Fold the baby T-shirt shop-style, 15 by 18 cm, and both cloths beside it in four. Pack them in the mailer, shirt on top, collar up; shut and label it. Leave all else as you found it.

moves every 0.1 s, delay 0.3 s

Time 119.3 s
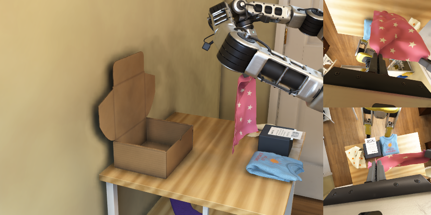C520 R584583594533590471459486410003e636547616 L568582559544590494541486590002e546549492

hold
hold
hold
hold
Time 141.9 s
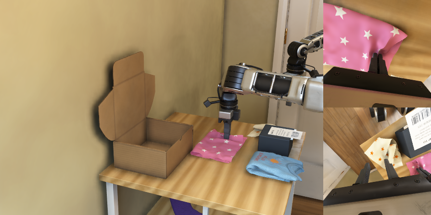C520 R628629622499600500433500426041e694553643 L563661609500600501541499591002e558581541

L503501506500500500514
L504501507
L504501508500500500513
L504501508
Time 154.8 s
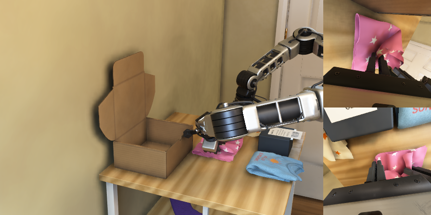C520 R573650596498599512460510409003e633565621 L551658583529571564530430565018e541592481

L499497498499500501500
L496500493496500502500
L495502489493500503500
L494502486491500504496
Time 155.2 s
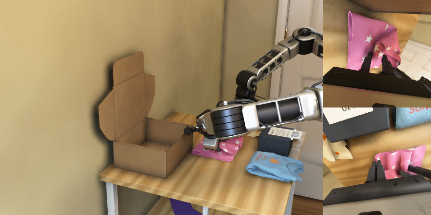C520 R573649596498599512459510409003e632565620 L551656584529571564529430565028e541591482

L492502483490500504500
L491502482490500504500
L492502482490500504500
L492502482491500504500
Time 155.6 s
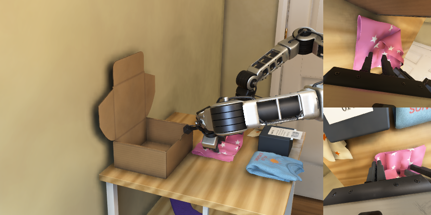C520 R573649596498599512459510409003e632565620 L549656580526578557532437571024e540588481

L492501481492500504500e500489496
L491499481493500503500
L491495481495500502500
R500500500 L491492479496500502504
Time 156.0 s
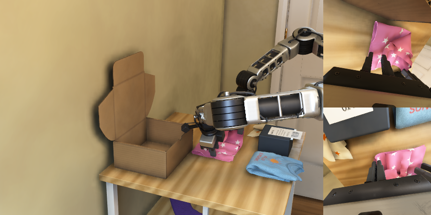C520 R573649596498599512459510409003e632565620 L545657572521587545536450579024e540585480

L491486476496500502500
L490481473495500502504
L491479471495501502500
L492479470496501502504
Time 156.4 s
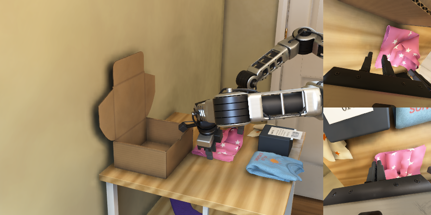C520 R573650596498599512459510409003e632565620 L542655563517591538537458583028e541581475

L494482473
L496487479499500500500
L499493489
L500498497
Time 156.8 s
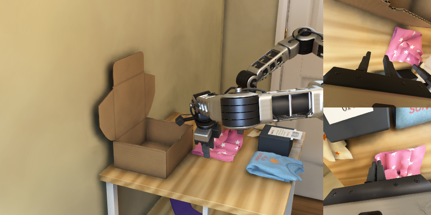C520 R573649596498599512459510409003e632565620 L538647550514594532539465585036e544578464

L500500500
hold
L500500501500500500495
R500500501497500502500 L502502507499500500500
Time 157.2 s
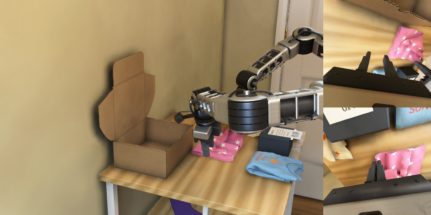C520 R573649596498599512459510409003e632565620 L537643544514594531539466586036e547577459

R501500502493500503500 L506503514498500501491
R502501503489501505500 L510505522496500502500
R502502503486500506500 L512507528495500503491e488495534
R502502504484500507500 L513508530495500503500e489494538
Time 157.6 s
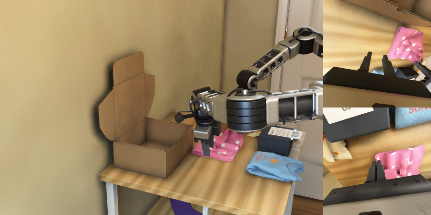C520 R573649596496600509459507409003e633565621 L537643546514594530539467586024e546577460

R501501504483500507500 L513507531495500502494e491494540
R502500504484500507500 L513508530494500502500
R502500504484500507500e522516517 L513508530494500503500
R502500504484500507500 L514509530494500503500
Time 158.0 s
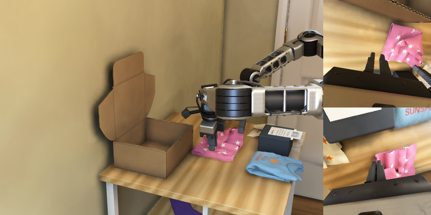C520 R574650598487598487459483410003e642569631 L543646558510597523540475588007e541576474

R502500505484500506500 L515509531494500503492
R501500504487500505500 L515509533493500504500
R501500503491500504500 L515509533493500504500
R500500501495500502500 L513511528493500504500
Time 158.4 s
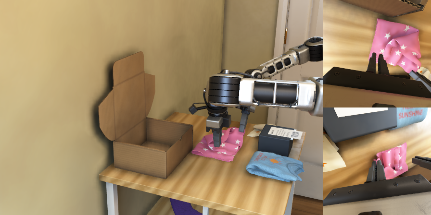C520 R575650599477591464462458417003e652577639 L549650572507599514541485590000e539574494

L510513522493500503500
L506516513495500502500
L503516506
L501512502500500501500
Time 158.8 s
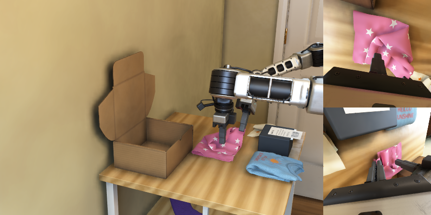C520 R575650601473585454465447423003e657583641 L555655585501600502542497591000e543576515

L499508500500500501512
L498504497
L498502495501500500513
L498501494
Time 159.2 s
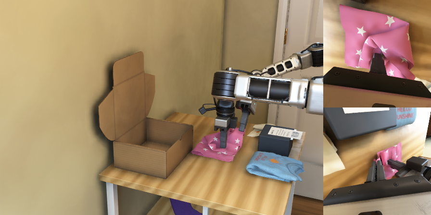C520 R575650600474585454465447423003e657583641 L556661588499600499541501591000e546580522

L497501494500500500510
L497501494e498497497
L498501495500500500510e499496497
L497500495
